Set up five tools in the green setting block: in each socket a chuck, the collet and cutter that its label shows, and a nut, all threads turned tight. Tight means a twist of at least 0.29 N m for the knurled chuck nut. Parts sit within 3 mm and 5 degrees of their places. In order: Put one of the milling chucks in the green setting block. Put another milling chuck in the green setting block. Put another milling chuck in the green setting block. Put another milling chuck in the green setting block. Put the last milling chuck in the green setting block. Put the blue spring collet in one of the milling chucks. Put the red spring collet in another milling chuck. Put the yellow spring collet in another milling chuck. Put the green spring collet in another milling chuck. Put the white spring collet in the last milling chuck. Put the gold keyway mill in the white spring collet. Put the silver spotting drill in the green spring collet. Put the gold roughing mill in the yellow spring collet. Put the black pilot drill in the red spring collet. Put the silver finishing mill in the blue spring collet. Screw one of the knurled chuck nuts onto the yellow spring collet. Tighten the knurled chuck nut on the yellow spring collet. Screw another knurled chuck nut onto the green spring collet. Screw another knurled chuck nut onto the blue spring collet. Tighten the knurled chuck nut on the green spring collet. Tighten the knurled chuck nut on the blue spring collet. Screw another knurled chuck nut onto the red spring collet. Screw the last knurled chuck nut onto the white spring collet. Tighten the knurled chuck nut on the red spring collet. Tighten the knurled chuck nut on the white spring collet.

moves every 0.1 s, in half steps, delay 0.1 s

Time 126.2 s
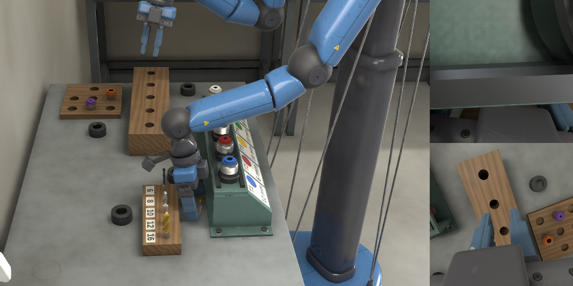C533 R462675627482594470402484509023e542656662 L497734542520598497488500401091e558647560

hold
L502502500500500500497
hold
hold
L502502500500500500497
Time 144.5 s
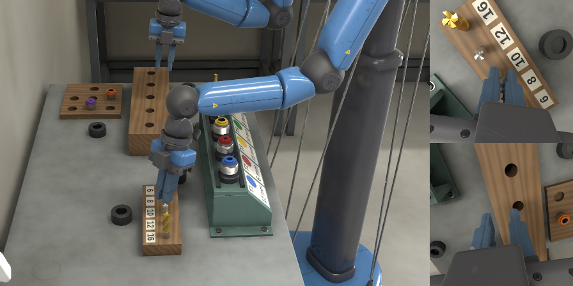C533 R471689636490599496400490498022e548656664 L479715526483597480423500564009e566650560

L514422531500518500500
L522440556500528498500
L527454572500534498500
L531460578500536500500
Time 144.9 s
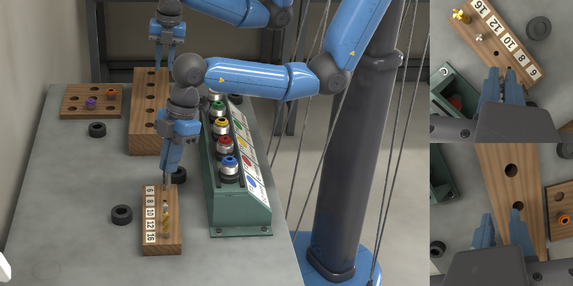C533 R471689636490599496400490498022e548656664 L482698533481597482432500573009e570652562

L531466576500536500500
L529470572500536500500
L527472570500538500500
L525472566500538498500
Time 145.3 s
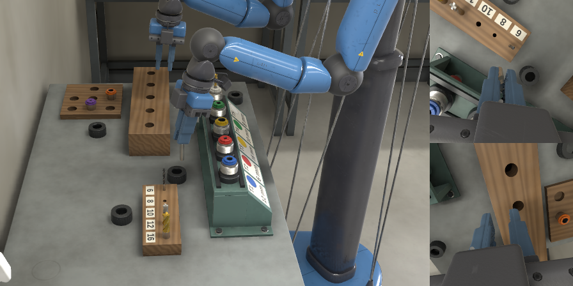C533 R472689636490599496400490498022e548656664 L488690550477596488454500589009e579654566

L524472564500536498500
L524474564502536500500
L525474566502536500500
L527472566500536500500
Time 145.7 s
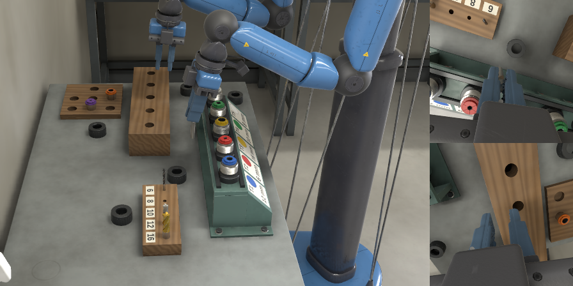C533 R471689636490599496400490498022e548656664 L494684564474597495481500598009e584655569

L527470568500536500500
L527470570500536500500
L529470574500538498500
L531472576502536498500
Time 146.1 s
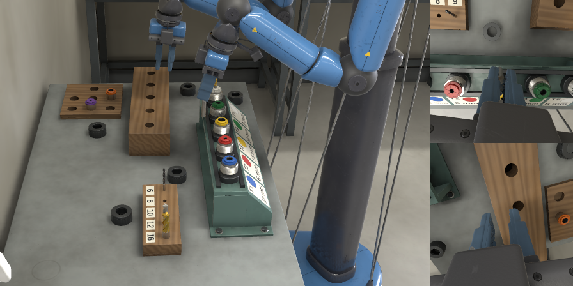C533 R472689636490599496400490498022e548656664 L500678580474596502509501600009e587656570

L532482579502534500500
L531496574500530500500
L523514550500522500500
L510526525502516500500
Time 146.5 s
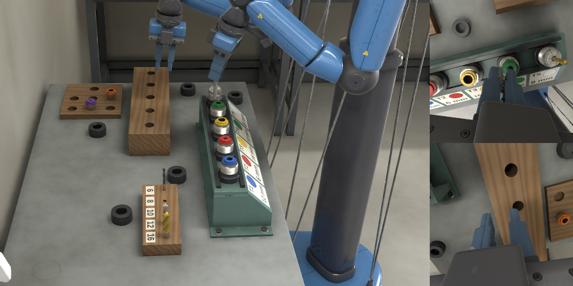C533 R471689636490599496400490498022e548656664 L507674597475597508535501594009e588656571

L503520510502508500500
R500500500
hold
hold
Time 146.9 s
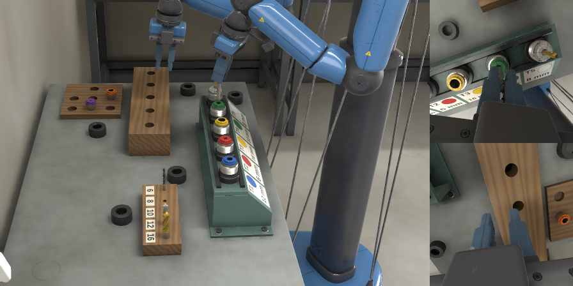C533 R472689636490599496400490498022e549656664 L508678600476597511542500591009e591656571

L500510498500500498500
L502520498498500496500
L502522498
L500518500
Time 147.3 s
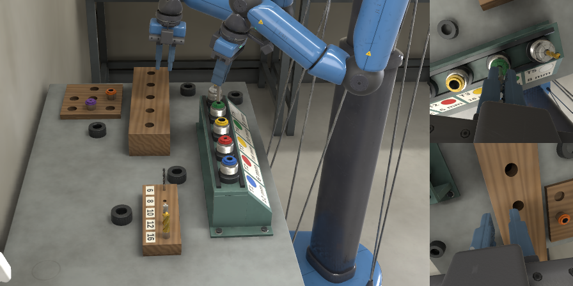C533 R472689637490599496400490498022e549656664 L509680600478597510542500591009e591656571

L500510500
hold
hold
L500512500
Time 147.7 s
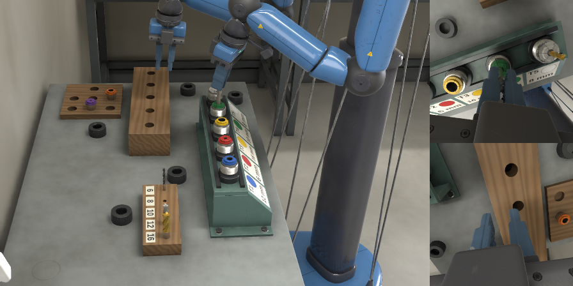C533 R472689636490599496400490498022e549656664 L509683600478597510542500591009e592656570

L500526500
L500530500
L500528500
L500522500
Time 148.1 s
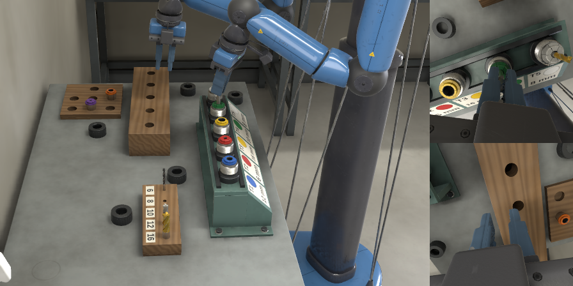C533 R472689637490599496400490498022e549656664 L509687600478597510542500591009e593656570

L500516500500500500515
hold
hold
L500500500
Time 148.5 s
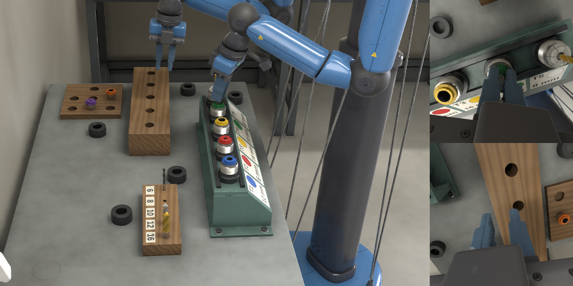C533 R472689636490599496401490498022e549656664 L509691600478597510542500591009e594656570

hold
L500500500
hold
hold
L500474500
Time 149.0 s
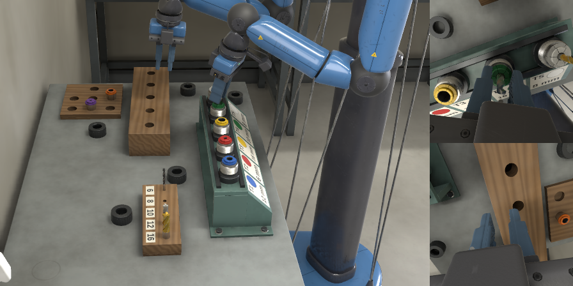C533 R472689636490599496400490498022e549656664 L509691600478597510542500591024e594656570

L500450498
L499442492
L493450479500496500500
L485474451500492500500
